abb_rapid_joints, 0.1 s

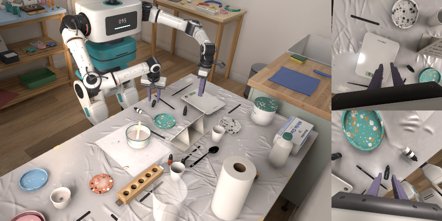R joints 53 13 -65 93 -114 97 125, 388 26 39, -15 21 -97, -82 -58 0, 36. L joints 78 33 -77 73 -102 92 -115, 563 218 97, 0 0 -100, 44 -90 0, 26. Torso joints 337. Base. Camera 1276 -854 903, -54 60 -60, 70 71 8
T_ROB_R: MoveAbsJ [53.1,12.8,-64.7,93.4,-113.6,96.6,124.7], vmax, fine, tool0;
T_ROB_R: g_MoveTo 35.9;
T_ROB_L: MoveAbsJ [77.6,32.5,-77.3,72.6,-101.7,92.3,-115.4], vmax, fine, tool0;
T_ROB_L: g_MoveTo 26.3;
Set_torso [336.8];
Set_base [0.0,0.0,0.0];

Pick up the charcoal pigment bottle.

T_ROB_R: MoveAbsJ [52.0,12.5,-65.8,92.3,-114.8,95.0,123.6], vmax, fine, tool0;
